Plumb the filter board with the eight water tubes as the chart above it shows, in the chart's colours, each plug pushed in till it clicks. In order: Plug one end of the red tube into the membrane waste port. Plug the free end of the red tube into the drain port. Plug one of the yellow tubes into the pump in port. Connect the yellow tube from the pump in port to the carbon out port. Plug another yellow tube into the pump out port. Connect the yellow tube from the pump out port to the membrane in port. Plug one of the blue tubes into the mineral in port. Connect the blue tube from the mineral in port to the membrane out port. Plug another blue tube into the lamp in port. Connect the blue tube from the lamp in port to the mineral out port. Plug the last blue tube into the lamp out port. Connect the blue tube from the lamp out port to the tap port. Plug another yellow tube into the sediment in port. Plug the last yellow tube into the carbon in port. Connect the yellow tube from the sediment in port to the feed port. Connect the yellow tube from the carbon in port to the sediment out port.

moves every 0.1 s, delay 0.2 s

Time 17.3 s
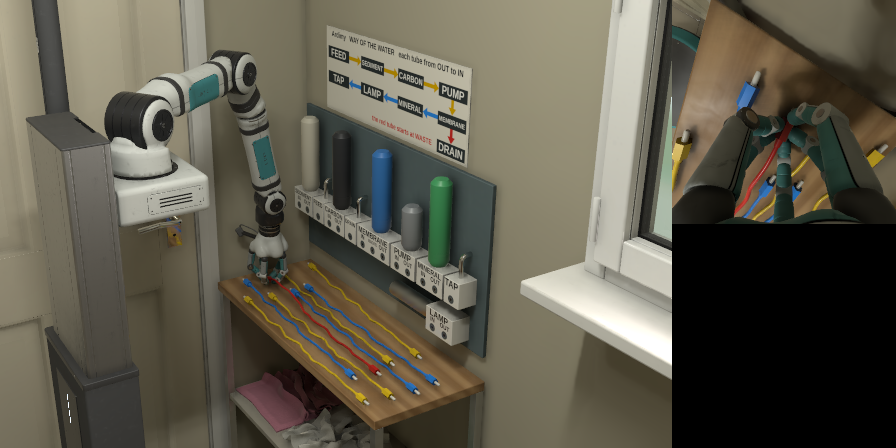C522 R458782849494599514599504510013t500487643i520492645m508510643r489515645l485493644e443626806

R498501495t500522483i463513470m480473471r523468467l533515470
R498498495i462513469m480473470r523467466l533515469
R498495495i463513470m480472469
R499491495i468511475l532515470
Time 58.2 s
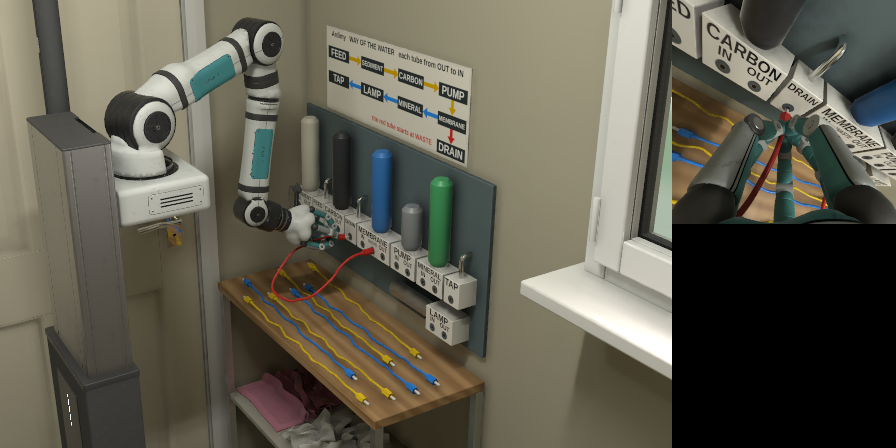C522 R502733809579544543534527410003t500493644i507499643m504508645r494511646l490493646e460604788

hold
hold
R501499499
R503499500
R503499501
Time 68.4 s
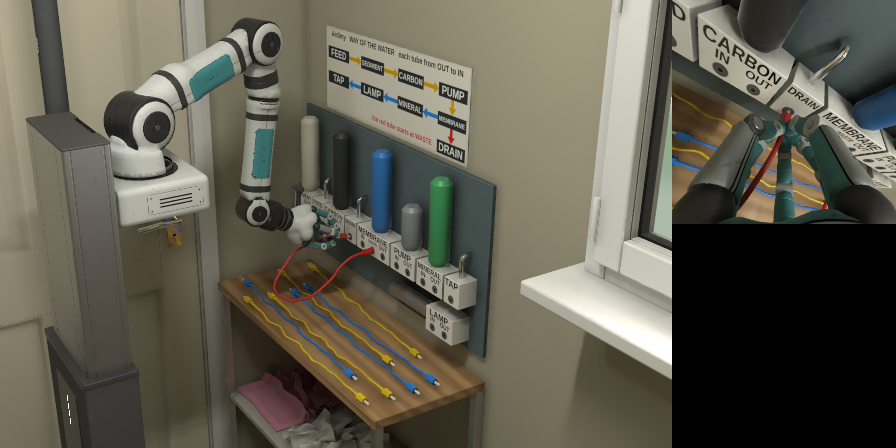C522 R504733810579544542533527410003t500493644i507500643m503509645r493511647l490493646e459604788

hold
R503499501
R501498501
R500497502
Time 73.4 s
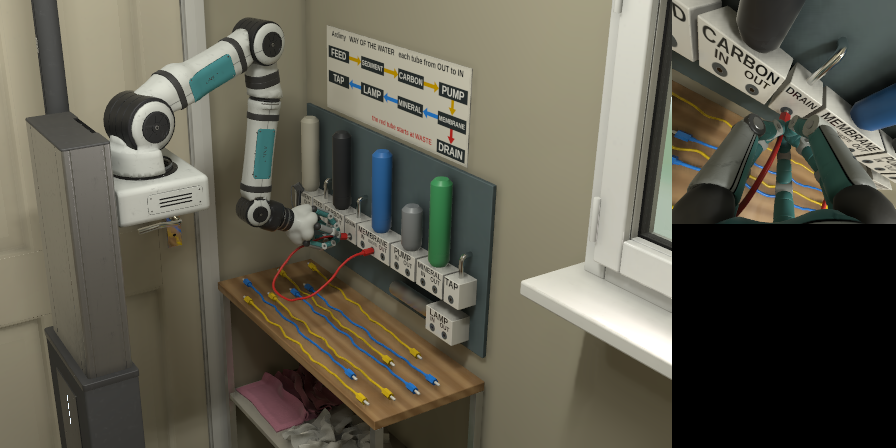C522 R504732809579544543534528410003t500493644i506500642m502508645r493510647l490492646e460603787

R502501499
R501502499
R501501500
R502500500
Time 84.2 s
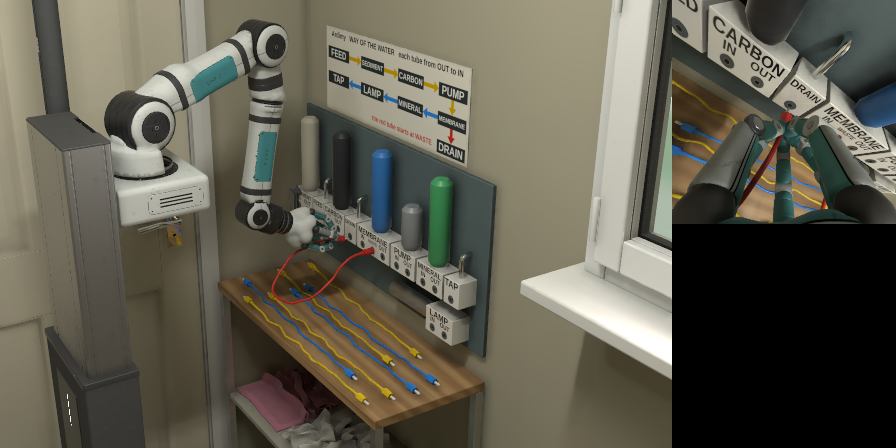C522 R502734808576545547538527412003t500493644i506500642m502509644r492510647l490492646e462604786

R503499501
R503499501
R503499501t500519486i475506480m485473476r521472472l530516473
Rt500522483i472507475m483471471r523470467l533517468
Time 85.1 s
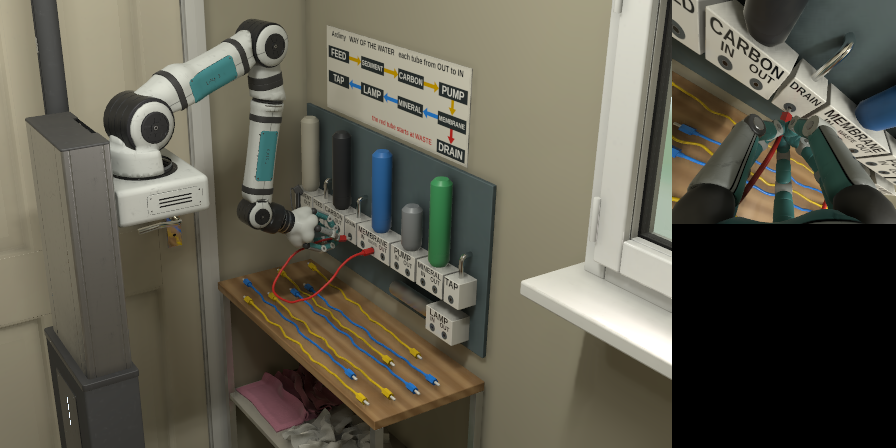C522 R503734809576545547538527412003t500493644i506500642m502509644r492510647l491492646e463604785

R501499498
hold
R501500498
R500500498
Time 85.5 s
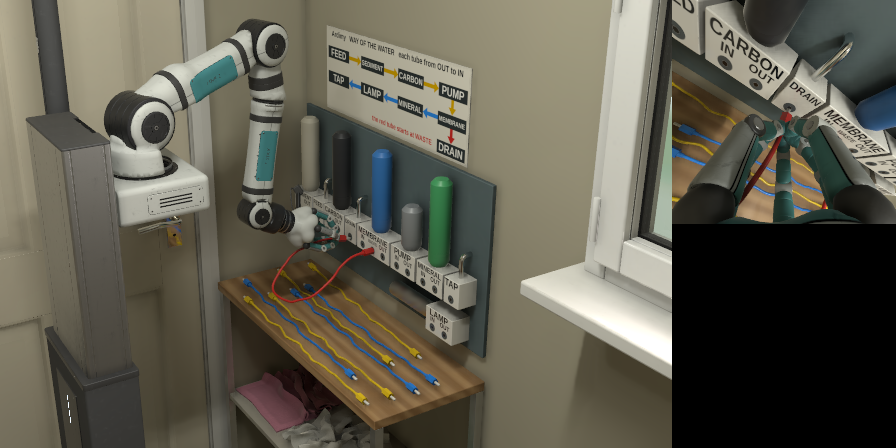C522 R503734808576545547538527412003t500493644i506500642m502509644r492510647l491492646e463604785

hold
R501500500t500523481i470508472m482469467r524468464l535518465
R502499500t500519486i475506479m485473475r521473472l530516473
R503499500t500522483i472507475m483471471r523470467l533517468
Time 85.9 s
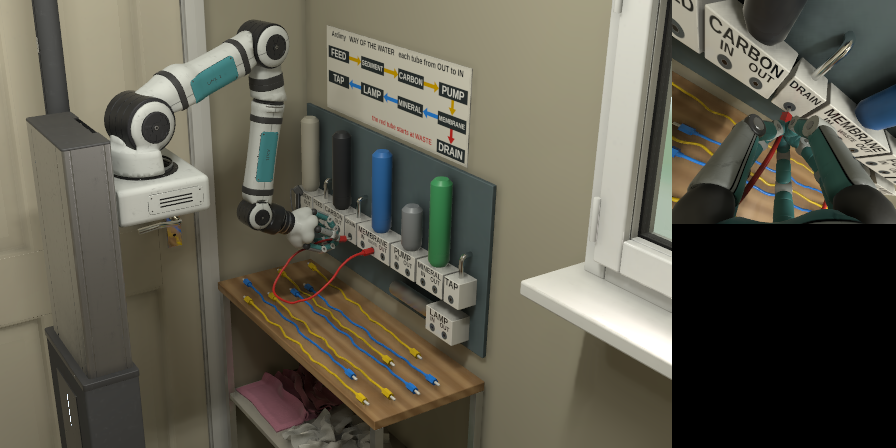C522 R503734808576545547538527412003t500493644i506500642m502509644r492510647l491492646e463604785

R502499501t500524480i469508471m482468466r525467462l536519463
R501500501t500525479i468508469m481467464r526466460l537519461
R500499501
hold
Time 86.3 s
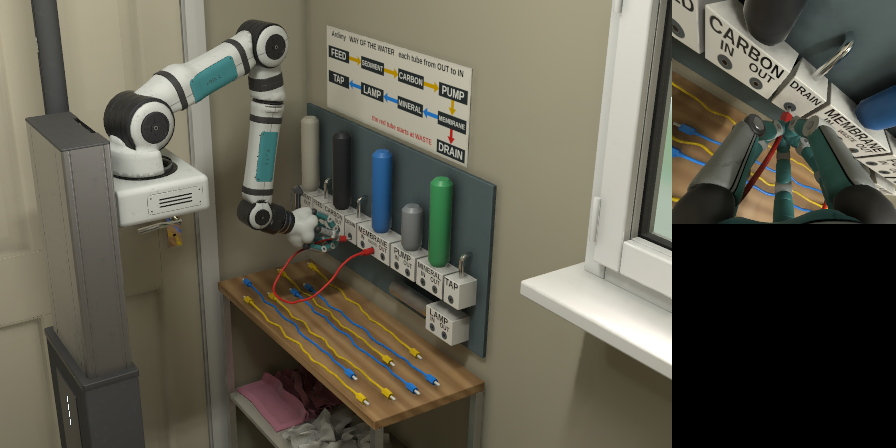C522 R503734808576545547538527412003t500493644i506500642m502509644r492510647l491492646e463604785

R499498500
R499498500
Rt500523481i470508472m482469467r524468464l535518465
R499497498t500519486i476506479m485473475r521473472l530516473
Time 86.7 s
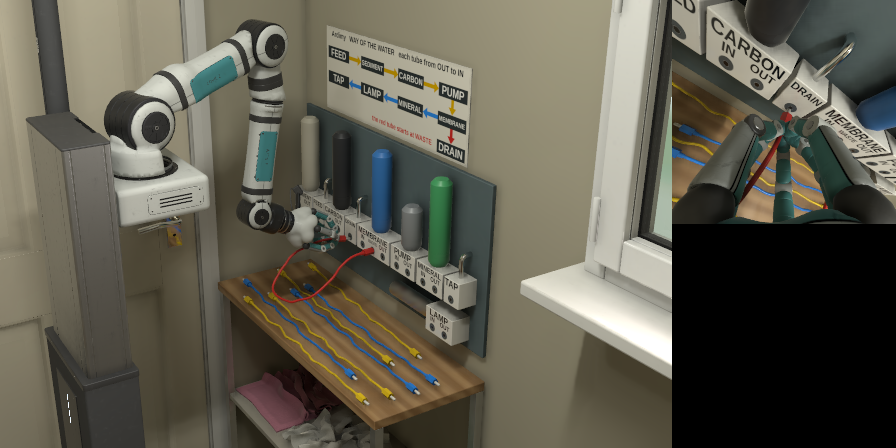C522 R503734809576545547538527412003t500493644i506500642m502509644r492510647l491492646e462604786

R500496497t500518487i477505481m486475477r520474474l528516475
R501498498
R502499500
R503499501
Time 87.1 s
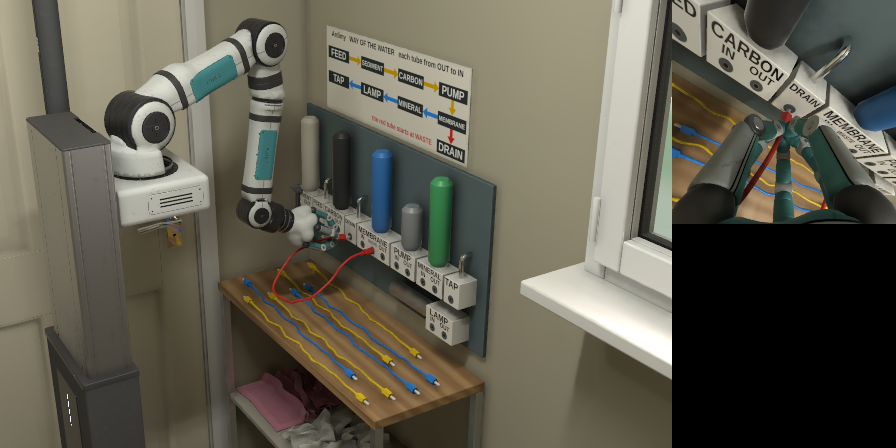C522 R503733809576545547538527412003t500493644i506500642m502509644r492510647l490492646e462604786

R503499500t500518487
R503500500t500519486i475506480m485473476r521472472l530516473
R504499501t500522483i472507475m483471471r523470467l533517468
Rt500524480i469508471m482468466r525467462l536519463
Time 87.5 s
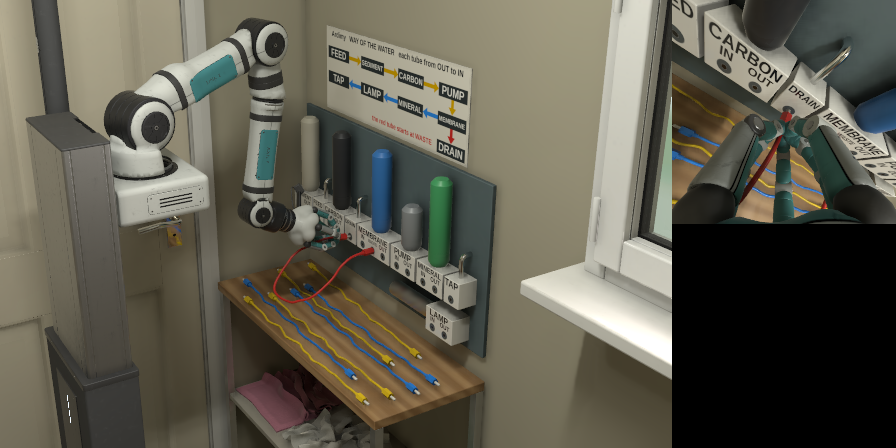C522 R504733809576545547538527412003t500493644i506500642m502509644r492510647l490492646e462603785

R504499501501500499500t500526479i468508469m481467464r526466460l537519461
hold
hold
R503499501500500500500
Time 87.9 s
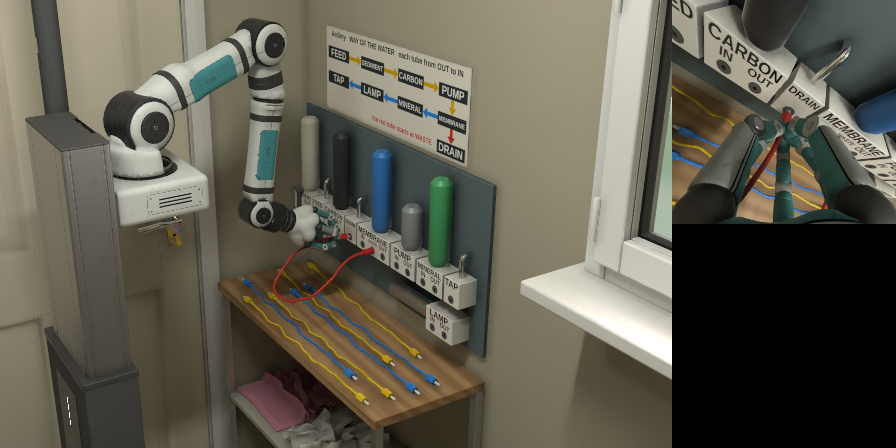C522 R504733809576545547538528412003t500493644i506500642m501509644r492510647l491492646e462604785

hold
R503499500
R502499500
R501500500
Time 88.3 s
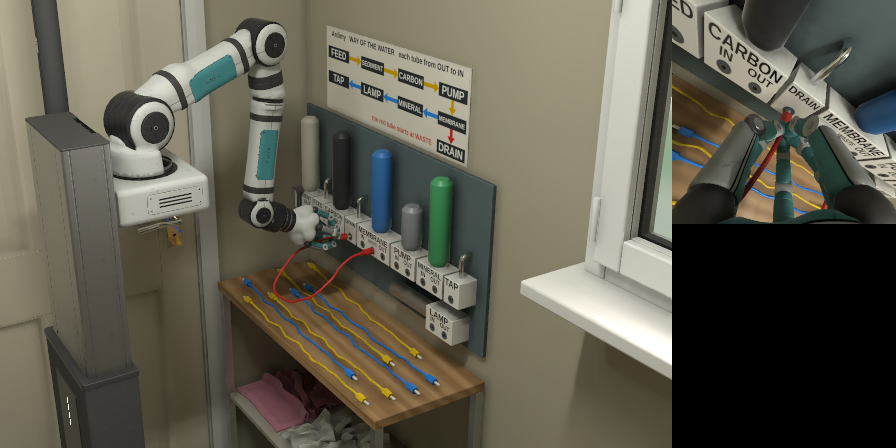C522 R504733809576545547538527412003t500493644i506500642m501509644r492510647l491492646e462603785

R500499500
R500498499
hold
R500498498
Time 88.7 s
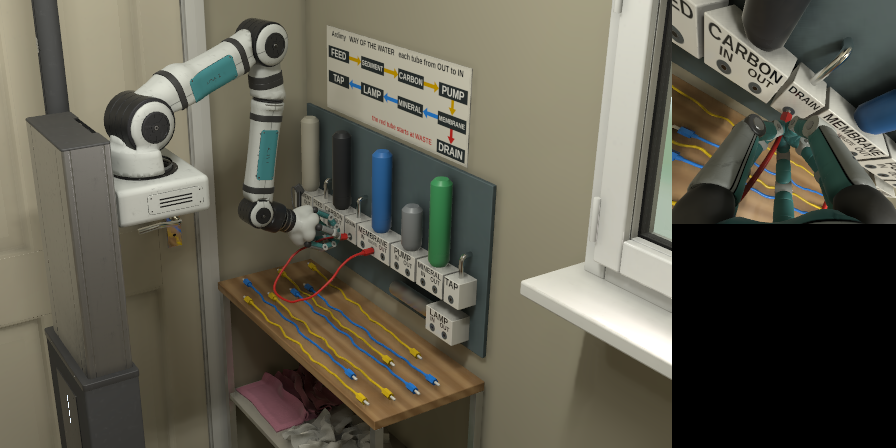C522 R504733809576545547538527412003t500493644i506500642m501509644r492510647l491492646e462604785

R500499497
R501499498t500523481i470507472m482469467r524468464l535518465
R502499499t500519486i476506480m486474476r521473473l530516474
R503499500r521473472l530516473
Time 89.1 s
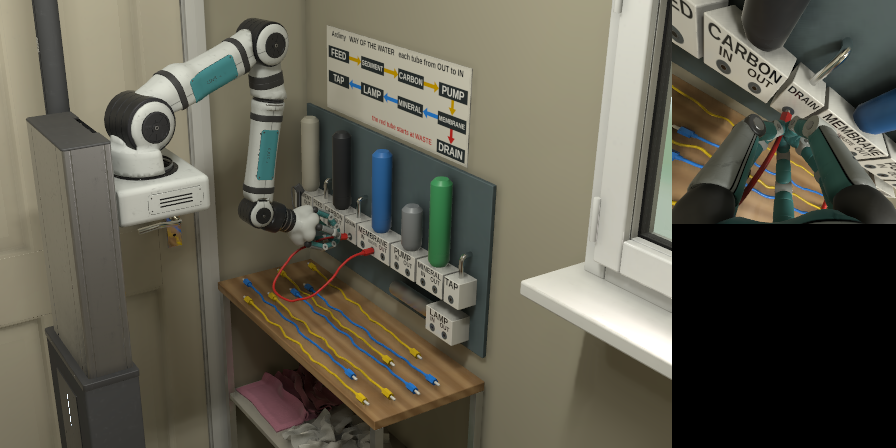C522 R504733809576545547538528412003t500493644i506500642m501509644r492510647l491492646e463603785

R503499500500500500500t500522483i472507475m484471471r523470467l533517468
R503498500t500524480i469508470m482468466r525467462l536519463
R503499499t500525479i468508469m481467464r526466460l537519461
R502501498
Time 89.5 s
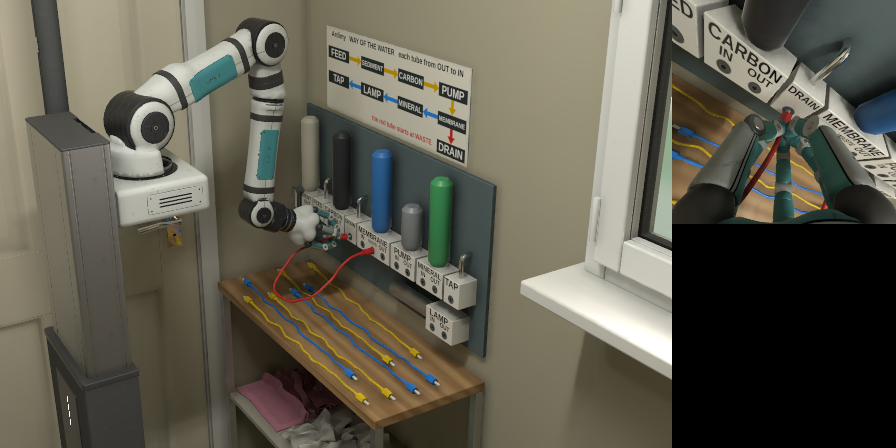C522 R504733809576545547538527412003t500493644i506500642m501509644r492510647l491492646e463603785

R501501499
R500500499
R500500499
R500501499
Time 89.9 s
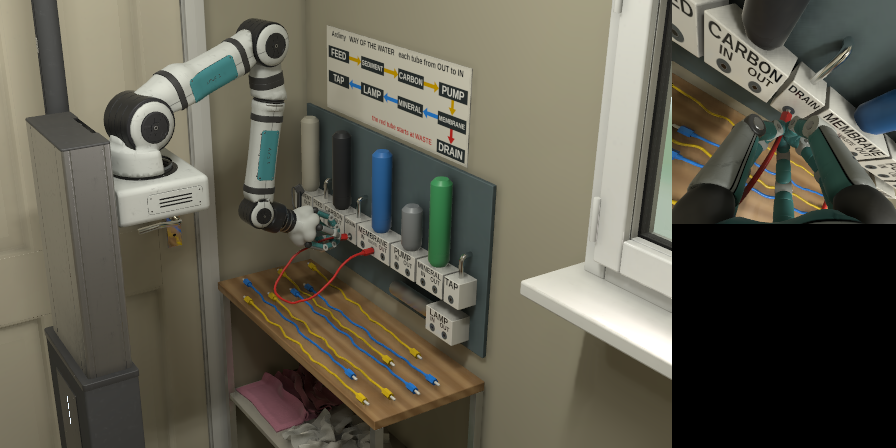C522 R504733809576545547539527412003t500493644i506500642m501509644r492510647l491492646e463604785

R498500500
hold
R500500501
R501500501
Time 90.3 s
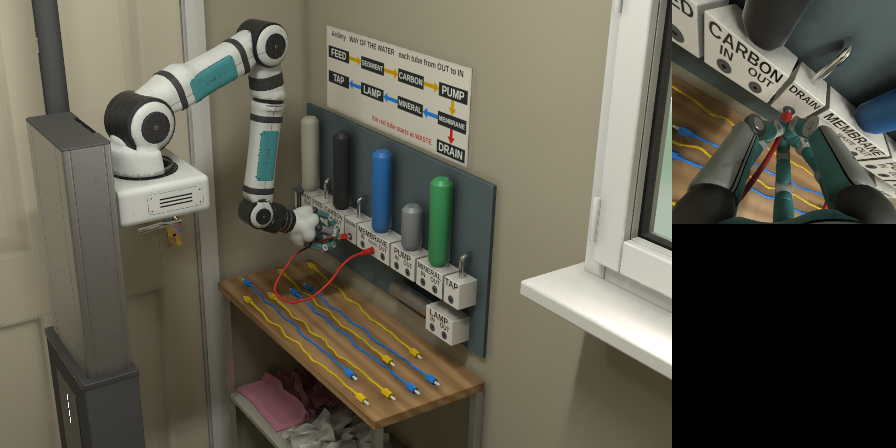C522 R504733809576545547538527412003t500493644i506500642m501509644r492510647l491492646e463604785

R502500501
R502499502
R503499502
R503499502
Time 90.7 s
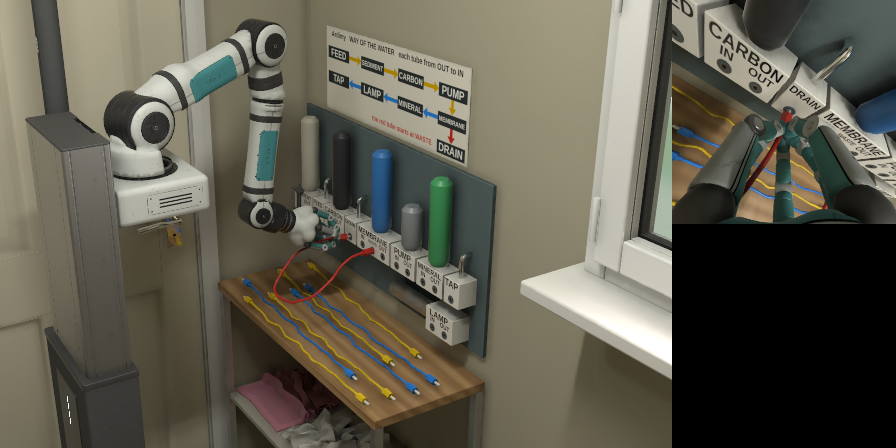C522 R504733809576545547538527412003t500493644i506501642m501509644r492510647l491492646e462604786

R503499501
R503499501
hold
hold
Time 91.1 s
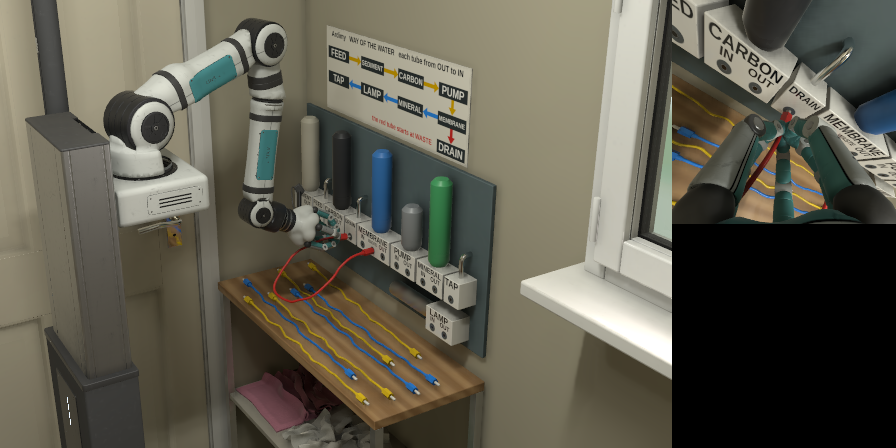C522 R504733810576545547538527412003t500493644i506501642m501509644r492509647l491492646e462604785

R503498501
hold
R502499501
R500499501
R501498500
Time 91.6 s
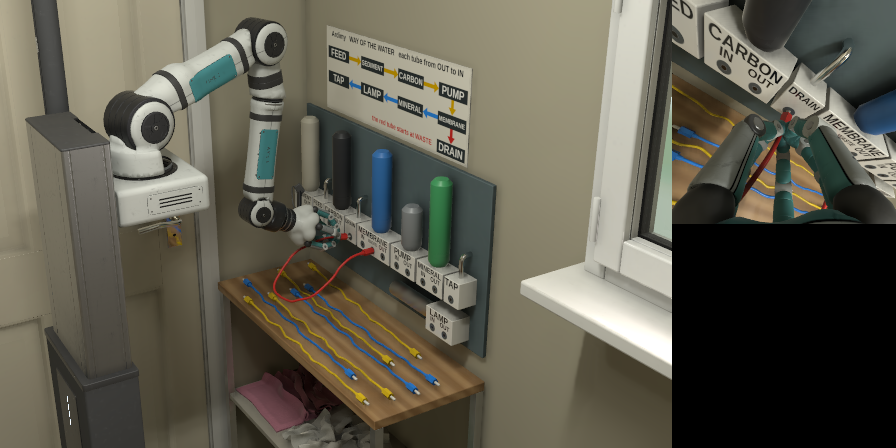C522 R504733810576545547538527412003t500494644i506501642m501509644r492509647l491492646e462603785

R502498500
R502498501
R503498501
hold
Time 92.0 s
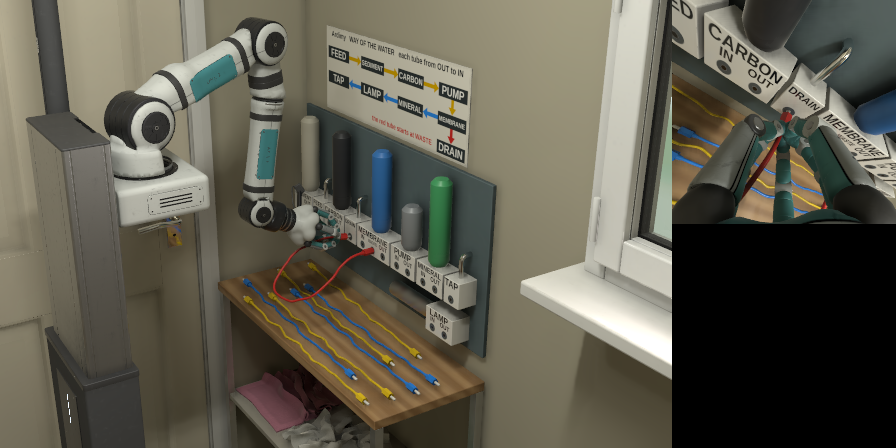C522 R504733809576545547538527412003t500494644i506501642m501509644r492509647l491492646e462603785

R502498502
R502498500
hold
R503498500
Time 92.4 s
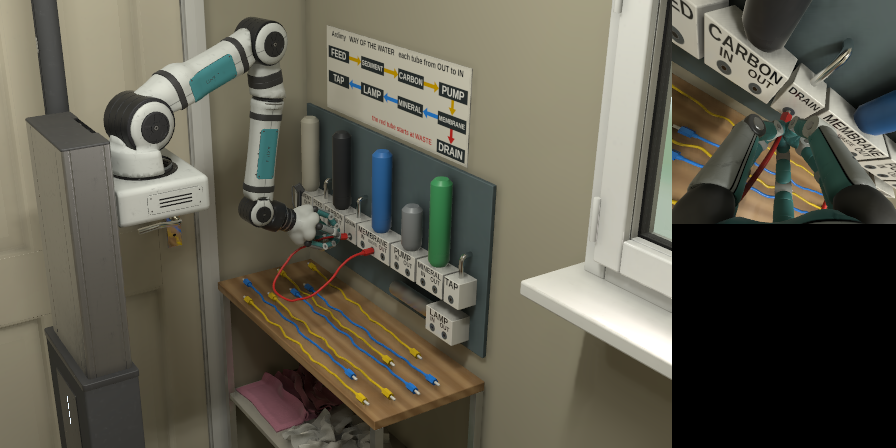C522 R504733810576546547538527412003t500494644i506501642m501509644r492509647l491492646e462603785

hold
R504498501
hold
R502497500
R502498499
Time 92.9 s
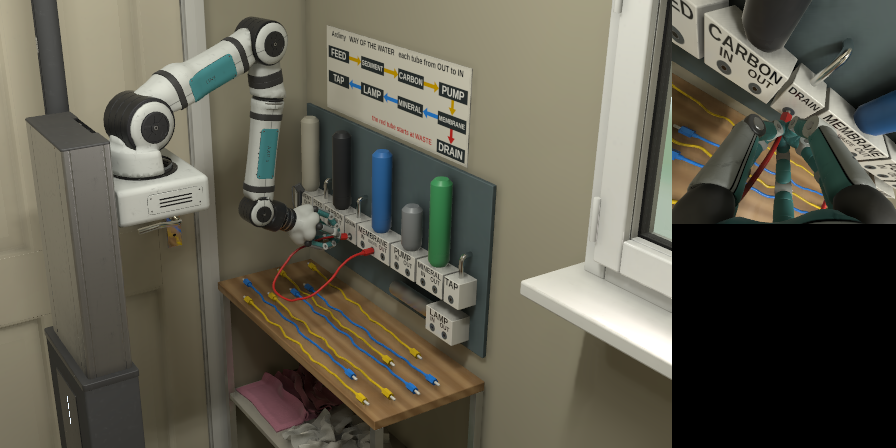C522 R504733809576546547538527412003t500494644i506501642m501509644r492509647l491492646e462603785

hold
R503498500
R504498501
hold
